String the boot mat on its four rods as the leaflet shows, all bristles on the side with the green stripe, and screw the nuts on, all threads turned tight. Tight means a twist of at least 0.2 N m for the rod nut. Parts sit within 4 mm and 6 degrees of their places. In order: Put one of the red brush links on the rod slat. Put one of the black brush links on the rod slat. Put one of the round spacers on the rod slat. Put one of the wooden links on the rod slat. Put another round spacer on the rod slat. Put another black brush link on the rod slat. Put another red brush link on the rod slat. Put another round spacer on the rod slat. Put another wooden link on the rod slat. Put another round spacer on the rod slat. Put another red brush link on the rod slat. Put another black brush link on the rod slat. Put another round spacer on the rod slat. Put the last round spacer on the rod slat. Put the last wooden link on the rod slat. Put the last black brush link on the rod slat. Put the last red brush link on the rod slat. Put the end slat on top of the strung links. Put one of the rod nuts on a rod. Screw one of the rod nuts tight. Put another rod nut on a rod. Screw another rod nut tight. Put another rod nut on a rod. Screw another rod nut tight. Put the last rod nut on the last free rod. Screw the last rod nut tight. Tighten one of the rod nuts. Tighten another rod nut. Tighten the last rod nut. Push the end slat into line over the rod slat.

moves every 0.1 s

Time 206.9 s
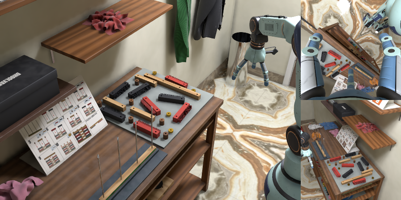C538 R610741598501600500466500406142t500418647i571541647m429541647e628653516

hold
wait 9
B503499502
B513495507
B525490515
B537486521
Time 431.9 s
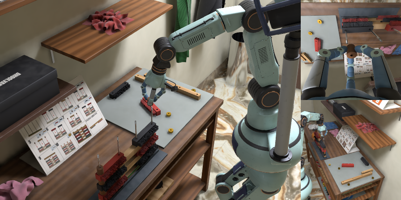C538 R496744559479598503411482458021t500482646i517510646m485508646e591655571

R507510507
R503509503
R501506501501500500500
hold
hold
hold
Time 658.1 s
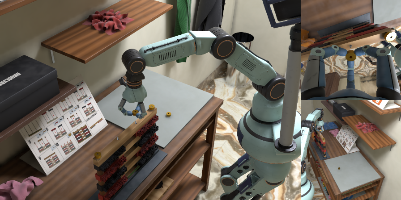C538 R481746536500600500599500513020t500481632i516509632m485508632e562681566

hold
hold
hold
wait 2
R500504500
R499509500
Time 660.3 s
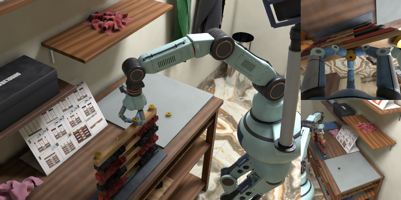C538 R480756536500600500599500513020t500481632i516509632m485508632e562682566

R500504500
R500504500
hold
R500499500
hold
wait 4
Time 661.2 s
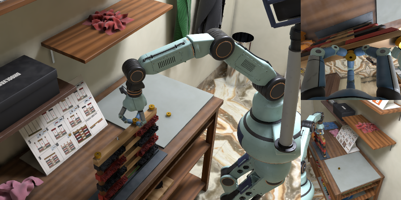C538 R480757536500600500599500513020t500481632i516508632m485508632e562682566

R500500501500525499500
R500500500500550499500
R500500500500557500500
R500500500500559500500
R500500500499559499500
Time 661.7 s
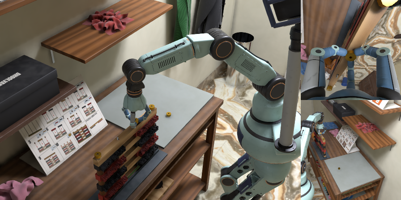C538 R480757535500600500569500428020t500481632i516508632m485509632e562682566

R500500500499559499500
R500500500500558499500i493499496m507496496
R500500500500558499500
R500500500500559500500
R500500500500558500500
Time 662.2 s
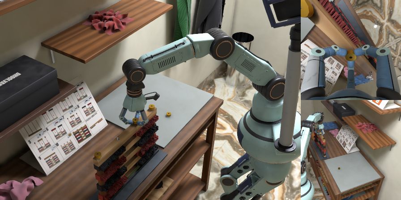C538 R480757536499600500466500406020t500481632i516508632m485509632e562682566

R500500499500559499500
R500500499499559499500
R500500499499559500500
R500500500500558499500
R499500500500559499500
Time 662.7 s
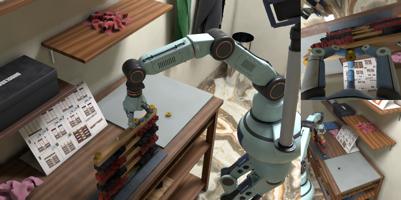C538 R480757535500600500400500490020t500481632i516508632m485509632e561682565

R499500500500559500500m506495495
R500500499499558500500
R499500499499559500500
R499500500500560499500
R499500500500559499500
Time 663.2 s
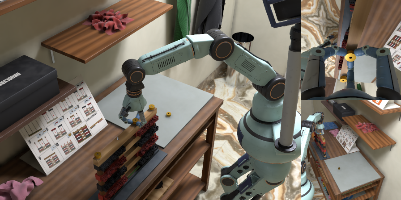C538 R480757536500600500448500585020t500481632i515508631m484508632e561683565

R500500500500559500500
R500500500500559500500
R500500500500558500500
R500500500500558500500t500503499i495499498m506496497
R500500500500559499500t500501499i498500499m502499499
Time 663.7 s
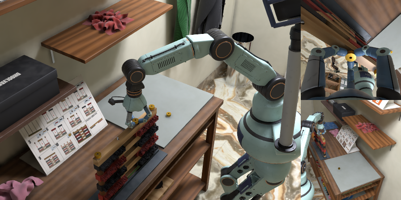C538 R480757536500600500554500584020t500481632i516508632m484509632e561682565

R500500500499555499500t500499500i501500500m499500500
R500501500500534500500t500497500i503502500m497501500
R500501500500508500500t500496500i503502500m497501500
R500500500500478500500
R500500500501456501500m498501500
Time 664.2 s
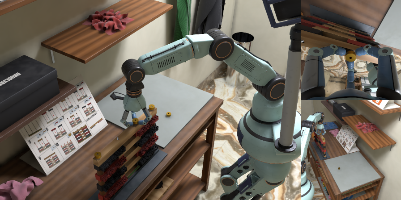C538 R480757536500600500575500567027t500478632i519510632m481510632e561682566

R500500500501447501500i501501500m498501500
R500500499500445500500t500499501
R500500499500445500500i501501501m499501500
R500500500500445500500
R500499500500445500500
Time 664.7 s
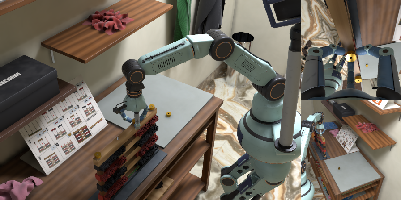C538 R480757535500600500471500596031t500476633i520511633m479512632e561682565

R500500500500446500500
R500500500500445501500
R500500500500445501500
R500500500500446500500
R500500500500445500500
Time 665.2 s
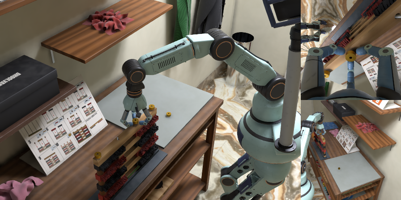C538 R480757535500600500405500533031t500476633i520511633m479512632e561682565

R500500500500446500500
R500500500500446500500
R500500500500445501500
R500500500500446501500
R500500500501445501500
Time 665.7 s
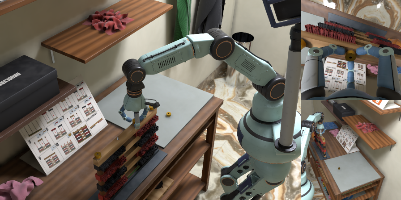C538 R480757535500600499431499428031t500476633i520511633m479512632e562682566

R500500500501446500500
R500500500500446500500
R500500500500445500500
R500500501500446501500
R500500500500445501500
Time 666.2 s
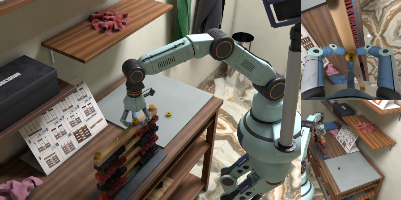C538 R480757536500600499528499404031t500476633i520511633m479512632e561682566

R500500500500445501500
R500500500501446500500
R500500500501445500500
R500500500500445501500
R500500500500445501500
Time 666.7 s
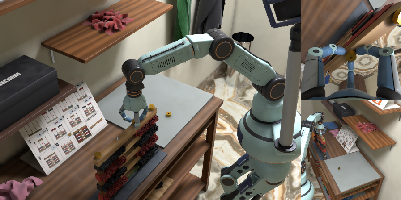C538 R480757535500600500594500466031t500476633i520511633m479512632e561682565

R500500500500450500500
R500500500500469500500
R499500500500490500500
R500500500500498500500
hold
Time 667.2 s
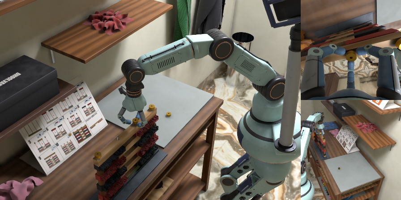C538 R480757536501600500599500515031t500476633i520511633m479512632e561683565

hold
Rt500506500i495498500m504498500
hold
Ri495497500m504498500
Rt500504500i495497500m504498500
Rt500499500i499499499m501500500
Rt500501498i496498497m503498498
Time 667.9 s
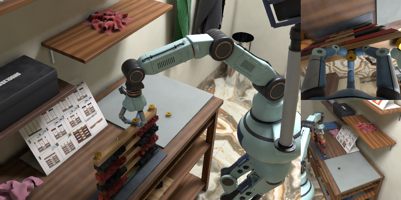C538 R480757536500600500599500514022t500481633i516510634m483510633e561683565

Rt500503497i493496495m506497496
Rt500505496i492495494m508496495
R500500500500504500500m507496496
R500499500500523500500
R500499500500544500500t500502499i495497497m504498498
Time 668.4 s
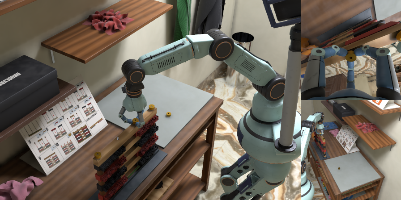C538 R480757536501600500600499499020t500482632i516509632m484509632e561683565

R500499500500553500500
R500499500500554500500t500503498i493497496m505497497
R500500500500555500500t500504498
R500500500500554499500i492497495m506496496
R500499500499554499500
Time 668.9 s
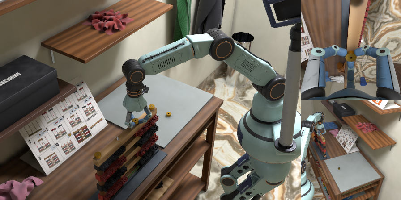C538 R480757536500600500551500414020t500481632i516509632m484509632e561682565

R499499500500555500500
R500499500500555500500
R500500500500554500500
R500500500499554499500
R500499500499555499500
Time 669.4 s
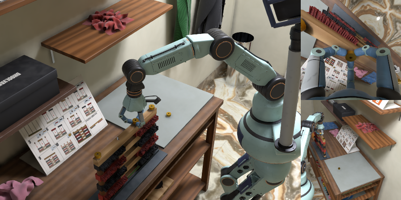C538 R480757536500600500443499418020t500481632i516509632m484508632e561682566

R500499500500555499500
R500500500500556500500
R500500500500555500500
R500499500500554499500
R500500499500555499500
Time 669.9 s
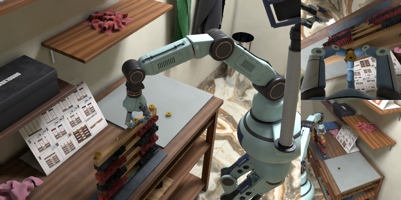C538 R480757536500600500400500508020t500481632i516508632m484508632e561682565

R500500499500555500500
R500499500500555500500
R500500500500554500500
R499500500500555500500
R500499499500555500500
